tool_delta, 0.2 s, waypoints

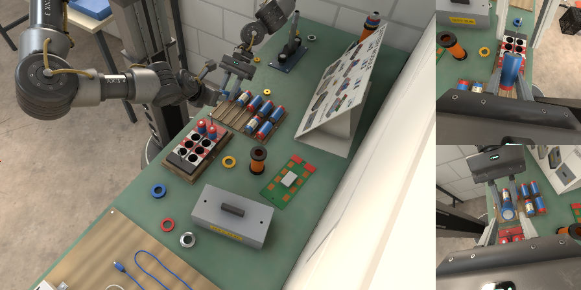R -35 693 684, 41 71 57, 81 0 -59, 46. L -2 741 730, -42 70 -57, -80 0 59, 31. Base. Camera 1708, -3 82 57, 100 4 0

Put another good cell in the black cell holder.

R500500500500500500500 L500500500500500500470 B500500500
